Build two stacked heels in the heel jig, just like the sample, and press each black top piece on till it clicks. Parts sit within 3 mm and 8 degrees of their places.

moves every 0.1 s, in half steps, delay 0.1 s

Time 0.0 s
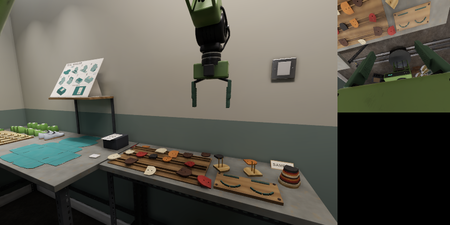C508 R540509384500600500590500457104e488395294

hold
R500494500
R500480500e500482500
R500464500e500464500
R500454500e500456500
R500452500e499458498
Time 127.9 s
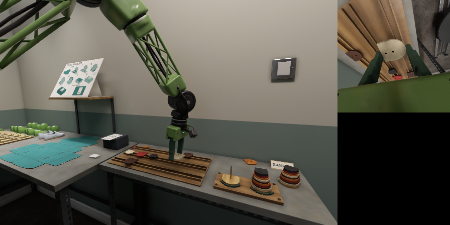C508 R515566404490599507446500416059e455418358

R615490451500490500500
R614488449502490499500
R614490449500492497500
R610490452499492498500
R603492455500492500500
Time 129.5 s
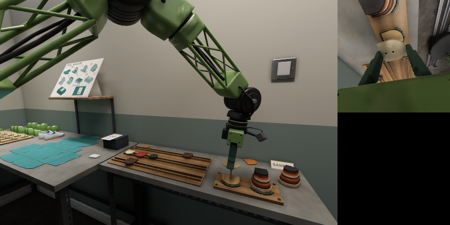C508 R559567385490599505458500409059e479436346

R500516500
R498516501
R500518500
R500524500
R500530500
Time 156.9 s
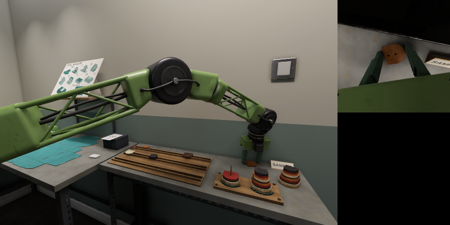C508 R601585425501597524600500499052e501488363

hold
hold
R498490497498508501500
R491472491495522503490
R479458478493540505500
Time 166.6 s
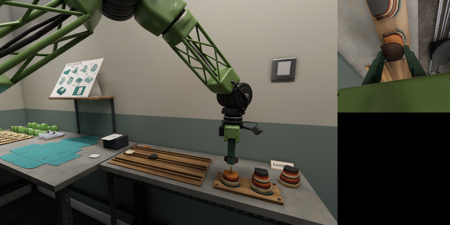C508 R561562385500600500457500410049e474432347

hold
R500514500
R500528500
R500532500
R500524500
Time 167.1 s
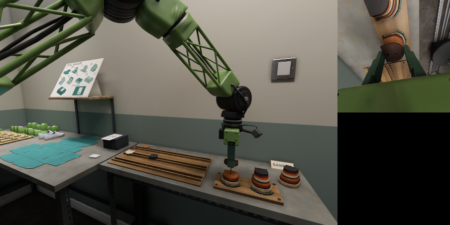C508 R561567385500600500457500410049e476434348

R500518500
R500516500
R500514500
R500514500
R500518500
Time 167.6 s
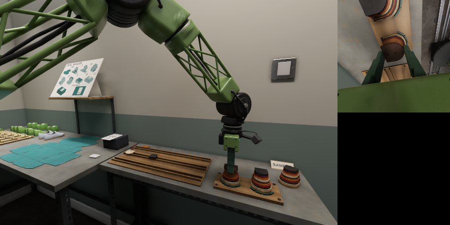C508 R561571385500600500457500410049e478436349

R500522500
R500520500
R500516500
R500508500
hold
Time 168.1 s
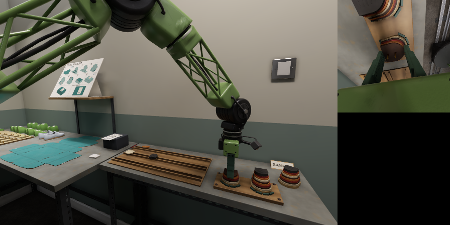C508 R561576385501600500457500410049e479438350

hold
R500502500500500500510
R500502500500500500506
hold
hold
R500488500
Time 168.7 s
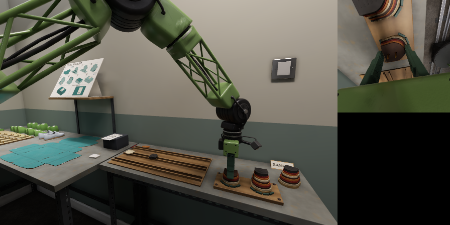C508 R561576385501600500457500410054e479438350

R498460501
R474444516
R436454541
R405474562
R391492567
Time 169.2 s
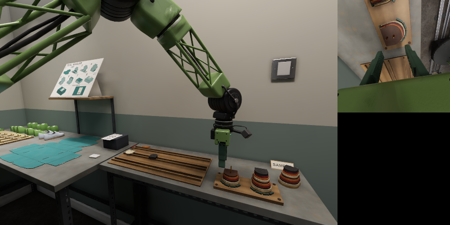C508 R548566393501600500457500410055e469428353

R386502568
R386506571
R386506571501500502500
R388506570
R388506570
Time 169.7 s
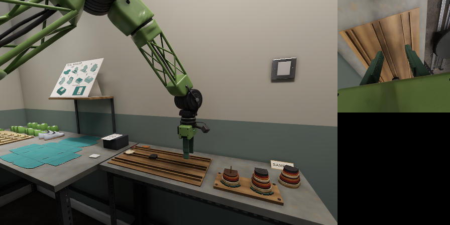C508 R518567412501600500457501410055e452420365

R386506571
R386504571
R388504570
R388508570
R388508570
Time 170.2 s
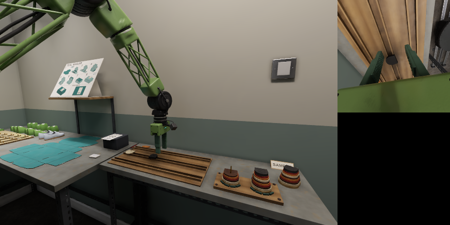C508 R487569431501600500457501410055e435416379

R388504570
R389504571
R388506570
R391506567
R407504559
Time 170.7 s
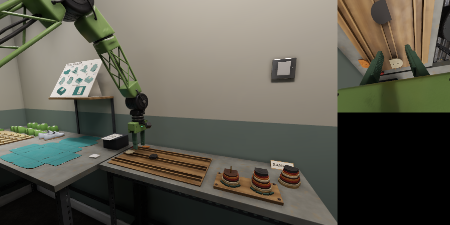C508 R456570450501600500457501410055e417415392

R429504545
R458502527
R481500511
hold
hold
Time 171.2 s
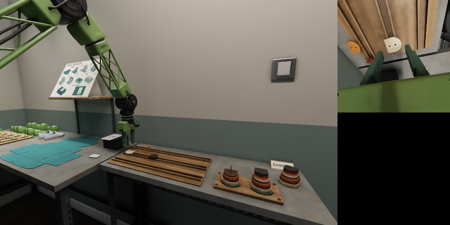C508 R446571456500600500457501410055e411415396

R501516502
R501530502
R502536499
R500532497
R500530500
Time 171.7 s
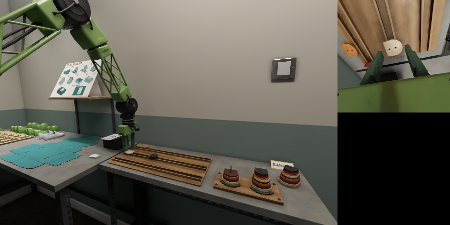C508 R446577456500600501457501410055e413419400

R500526500
R500518500
R500514500
hold
hold
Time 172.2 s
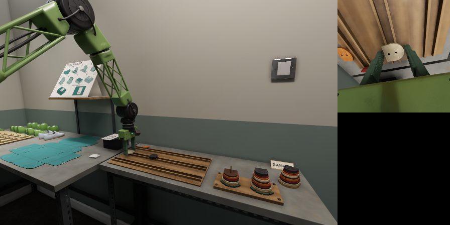C508 R446582457500600500457501410055e414422402

R500500500
hold
hold
hold
R500500500500500500483
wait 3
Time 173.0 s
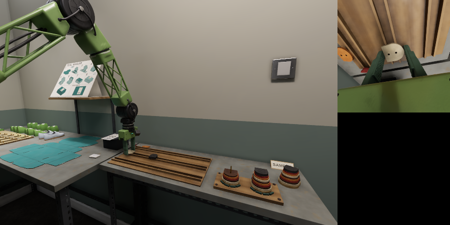C508 R446582457500600501457501410047e414422402

hold
hold
R507488495
R516468488
R542458473
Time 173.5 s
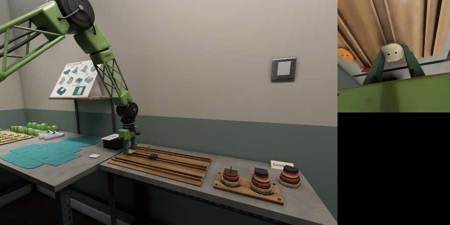C508 R447579455500600501457501410046e414420400

R577466453
R601478438
R609484433
R609486433
R609488433
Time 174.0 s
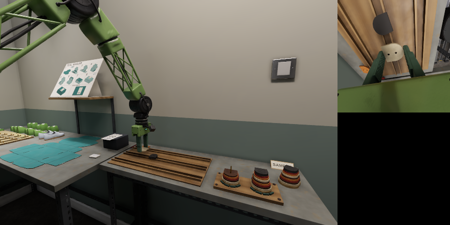C508 R473572440500600501457501410046e429417386

R609488433
R611488432
R611488432
R611488432
R609488433
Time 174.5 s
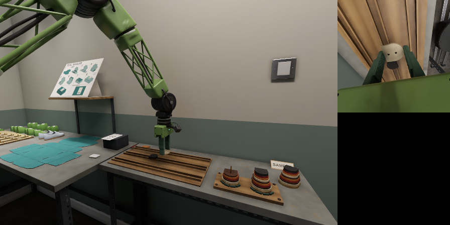C508 R503569421500600501457500410046e445418372

R609488433
R609488433
R612488433
R609488433
R609490433
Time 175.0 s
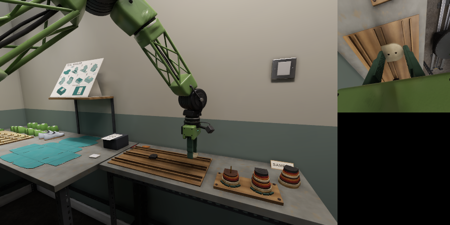C508 R533566403500600501457500410046e461424359

R608488434
R606490435
R590490444
R568492457
R542496476
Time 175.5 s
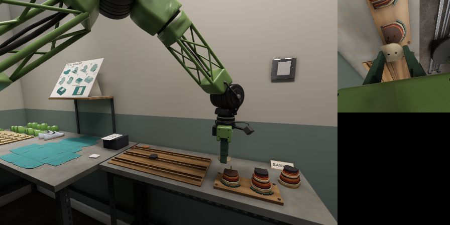C508 R558563387500600501457500410046e474431348

R517498490
R503500498
hold
hold
R500514500499500498500
R500526500499502498500
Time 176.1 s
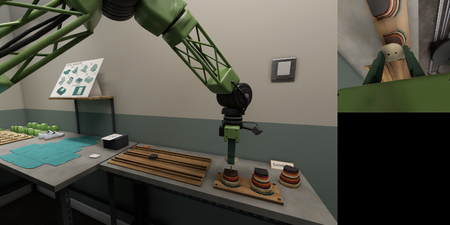C508 R561563386501600500457501410046e475432348

R500530500499502498500
R500524500
R500518500
R500514500
R500512500
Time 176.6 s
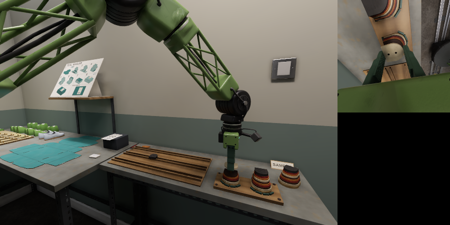C508 R561570386501600500456500410046e477435349

R500512500
R500516500
R500516500
R500516500
R500512500
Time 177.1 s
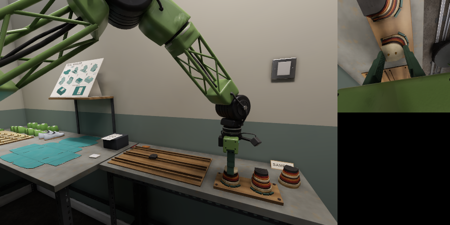C508 R561573386501600500456500410046e478437350

R500508500
hold
hold
R500502500500500500510
R500502500500500500506
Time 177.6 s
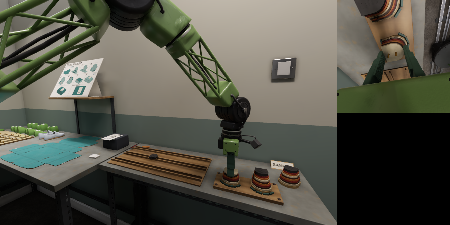C508 R561574386501600500457500410048e478438350

hold
hold
R500488503
R496460505500496500500
R474448526500486500500
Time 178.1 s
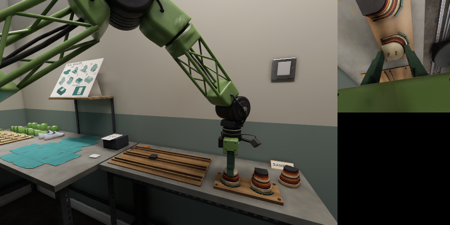C508 R560571386501600500458500409052e477436349

R441462562500472500500
R417486588499462498500
R408500595500460500500
R405504594500460500500
R406508596500458500500
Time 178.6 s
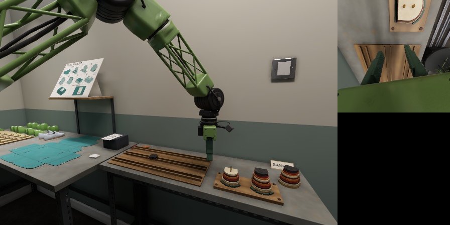C508 R539567407502600500489500401052e463428362

R406508596500458500500
R406506596500460500500
R407506597500460500500
R407508597500458500500
R406508596500458500500
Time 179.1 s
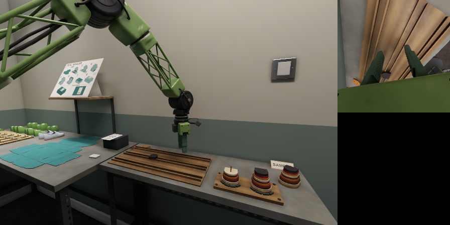C508 R514569434503600500528499404052e449426378

R406508596500460500500
R406508596500460500500
R406508596500460500500
R406506596500460500500
R407506597500458500500
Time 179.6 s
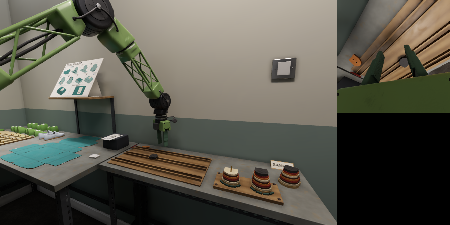C508 R488571460503600501562499422052e434427395

R409510596500460500500
R408510592500462500500
R421506578500466500500
R441504562500474500500
R465502537500484500500
